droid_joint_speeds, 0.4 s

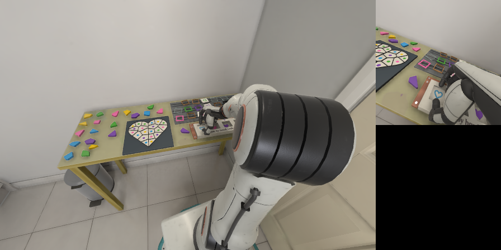R joints 35 -1 127 43 44 -72, 526 -145 27, 5 31 -95, 99 -14 1, 25, tips 24 34 155, 24 99 156, 9 63 97, -14 58 86, -31 57 78. Torso joints 332. Base. Camera 18 127 603, 68 -25 -69, -34 -94 0

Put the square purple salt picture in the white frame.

[0.00, 0.00, 0.00, 0.00, 0.00, 0.00, 0.79, 0.000, -0.003, 0.000, 0.000, 0.004, 0.000, 0.000, -0.002, 0.017, 0.000, -0.006, 0.012, -0.002, 0.000, 0.003, 0.000, 0.000, 0.000, 0.000]
